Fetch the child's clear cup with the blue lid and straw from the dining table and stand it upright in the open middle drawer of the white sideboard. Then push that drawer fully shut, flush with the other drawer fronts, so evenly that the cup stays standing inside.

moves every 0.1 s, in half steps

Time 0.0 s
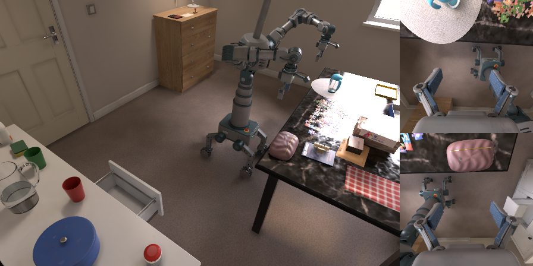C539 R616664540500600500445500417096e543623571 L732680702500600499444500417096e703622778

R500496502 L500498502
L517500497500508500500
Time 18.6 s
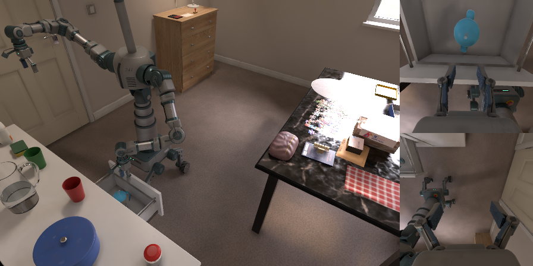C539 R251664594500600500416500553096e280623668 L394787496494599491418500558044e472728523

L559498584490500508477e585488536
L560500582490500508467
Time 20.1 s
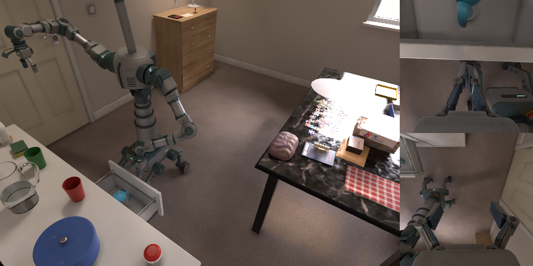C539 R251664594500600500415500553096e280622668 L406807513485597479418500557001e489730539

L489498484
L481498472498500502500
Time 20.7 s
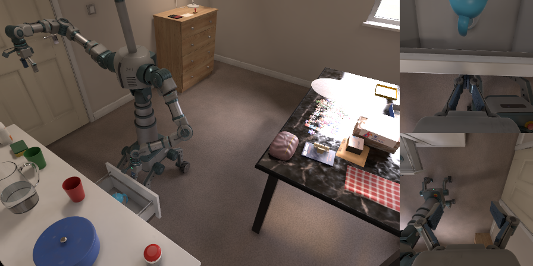C539 R251664595500600500415500553096e280622668 L399808502483595475418500557000e482732536

L439498411484502511500e448508472
L438496409483502513500e445510477
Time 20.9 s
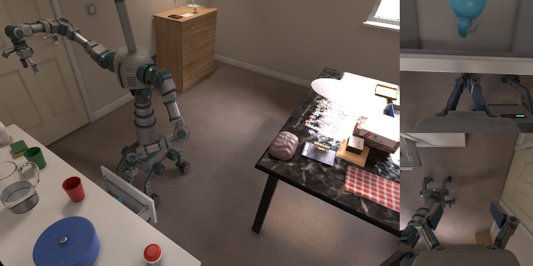C539 R251664594500600500415500553096e280622668 L392808494480594471418500557000e476733533

L439496411483500513500e443508481
L441496412481500513500e441506481
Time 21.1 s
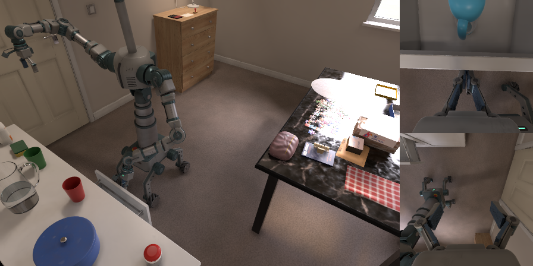C539 R251664594500600500416500553096e280622668 L386808485476591466418500557001e470734531

L445494414482500511500e441504481
L448494421484500511500
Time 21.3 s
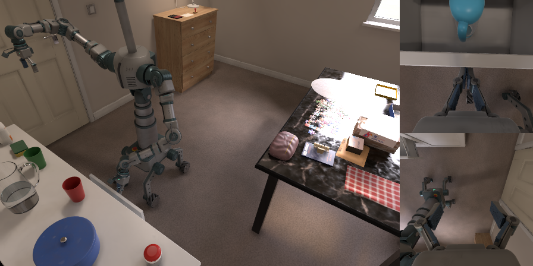C539 R251664594500600500416500553096e280622668 L380809477473588462418500557001e464734529

L449492423484500511500
L454492428486500510500
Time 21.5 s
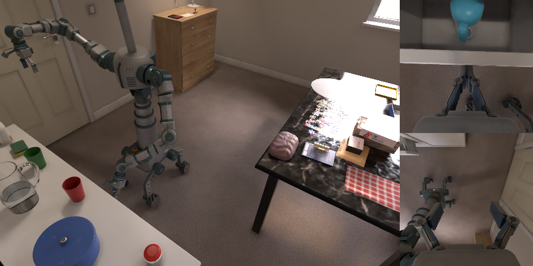C539 R251664594500600500416500553096e280622668 L375809470471586458418500557000e459734528

L457492435488500508500
L460490440491502506500
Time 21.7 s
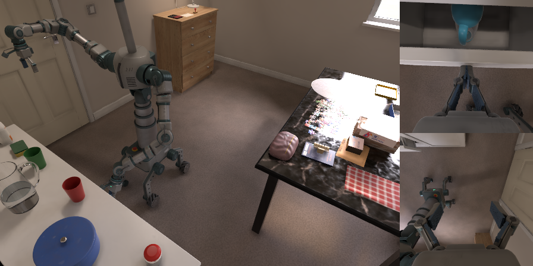C539 R251664594500600500416500553096e280622668 L371809463469584455418500557000e453734526

L465490447
L468490451495500503500
